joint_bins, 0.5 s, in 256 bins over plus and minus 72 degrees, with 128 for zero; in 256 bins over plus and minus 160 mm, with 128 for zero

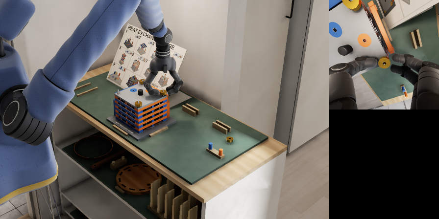R joints 139 3 -139 108 -34 35 -155, 700 42 160, 0 0 -100, 97 -25 0, 33, tips 0 -29 159, 15 27 160, -15 27 160. Torso joints 609. Camera -184 -1652 1247, 40 75 -52, 89 -46 0

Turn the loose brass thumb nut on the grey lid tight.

125 131 133 128 121 127 130 33 128 132 128 128 121 128 128 121 128 128
